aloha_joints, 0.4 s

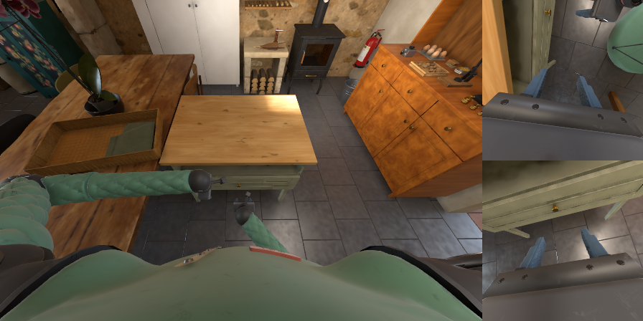R joints -13 12 -38 104 -31 -55 51, 500 -13 647, 67 0 -74, 0 -100 0, 69. L joints 44 52 -90 131 29 -81 -6, 473 159 851, 26 -1 -96, -96 1 -26, 58. Torso joints 853. Base. Head 0 55. Camera 129 4 1601, 57 0 -82, 0 -100 0
[0.771, 0.900, -1.563, 2.294, 0.511, -1.414, -0.097, 0.53, -0.235, 0.203, -0.662, 1.808, -0.535, -0.958, 0.884, 0.63, 0.853, 0.000, 0.000, 0.000, 0.001, 0.959]

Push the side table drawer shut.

done
